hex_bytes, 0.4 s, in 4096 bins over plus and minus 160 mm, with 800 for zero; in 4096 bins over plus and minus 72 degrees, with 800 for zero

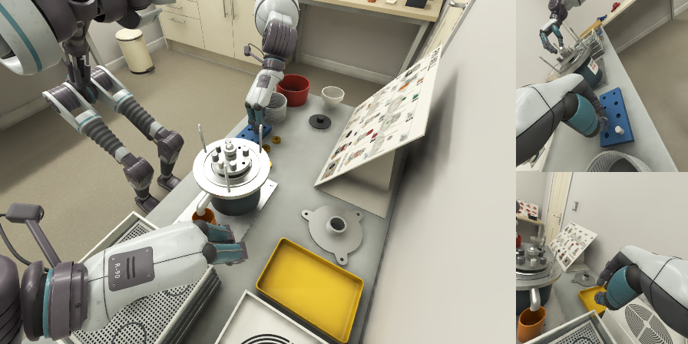R -62 360 135, 36 87 32, 89 -43 16, 15, tips 21 40 153, 30 76 154, 6 75 154. L 4 498 594, 2 99 -10, 35 9 93, 0, tips 21 -44 153, 24 -70 155, 9 -54 83. Base. Camera 540, 0 77 63, 100 -1 0

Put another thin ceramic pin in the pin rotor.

800800800800800800E028008008008008008008008008007E57BC6CD800800800FFF8008008008008008008017F17D8800800800
